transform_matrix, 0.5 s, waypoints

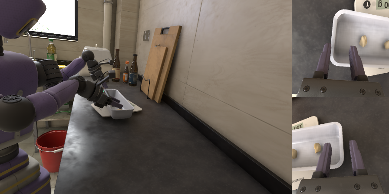R 341 280 96, 49 73 -47, 79 -60 -12, 30. L 115 469 91, 39 33 -86, 79 -61 12, 30. Camera 709 -258 342, -40 87 -30, 89 45 11
right matrix: 0.371 0.789 0.489 0.341 0.312 -0.602 0.735 0.280 0.875 -0.120 -0.470 0.096; gripper: 0.030
left matrix: 0.481 0.786 0.389 0.115 0.723 -0.606 0.330 0.469 0.496 0.123 -0.860 0.091; gripper: 0.030

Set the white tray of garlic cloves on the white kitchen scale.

right matrix: 0.371 0.789 0.489 0.318 0.313 -0.602 0.735 0.226 0.875 -0.119 -0.470 0.163
left matrix: 0.481 0.787 0.387 0.120 0.723 -0.605 0.333 0.402 0.496 0.119 -0.860 0.156
